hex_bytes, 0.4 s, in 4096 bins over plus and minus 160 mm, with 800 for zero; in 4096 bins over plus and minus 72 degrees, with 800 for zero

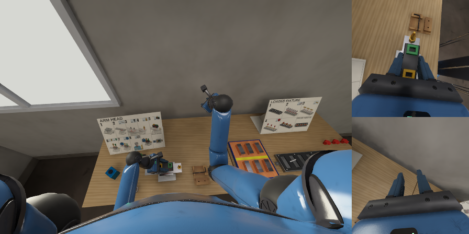R 179 506 488, -4 71 71, 67 -50 54, 35. L -62 749 190, 63 78 5, 8 0 -100, 40. Base. Camera 893, 0 80 60, 100 0 0

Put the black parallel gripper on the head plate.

800800800800800800A087F88088217F67FE80ABC6800800800
